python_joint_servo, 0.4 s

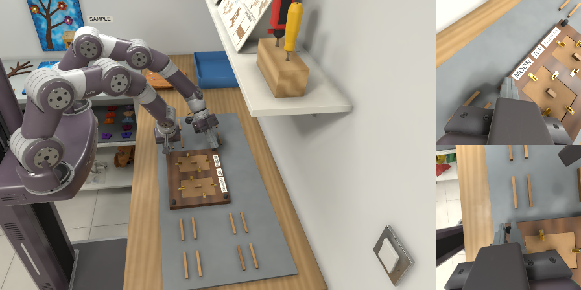R joints -35 28 56 63 47 28 -101, 393 138 866, -2 40 -91, 100 7 1, 13. L joints 7 40 56 45 61 37 -113, 584 131 858, 33 -49 -80, -83 -56 0, 0. Torso joints 732. Base. Camera 398 -914 1709, 15 77 -62, 99 -16 3
right.servo_j([-0.612, 0.481, 0.983, 1.102, 0.823, 0.484, -1.757])
right.gripper.move(0.013)
left.servo_j([0.115, 0.693, 0.977, 0.793, 1.066, 0.648, -1.966])
left.gripper.move(0.000)
torso.move(0.732)
base.move(0.000, 0.000, 0.000)

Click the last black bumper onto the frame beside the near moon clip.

right.servo_j([-0.609, 0.491, 0.974, 1.097, 0.816, 0.491, -1.751])
right.gripper.move(0.000)
left.servo_j([0.107, 0.756, 0.960, 0.757, 1.069, 0.642, -1.964])
torso.move(0.731)
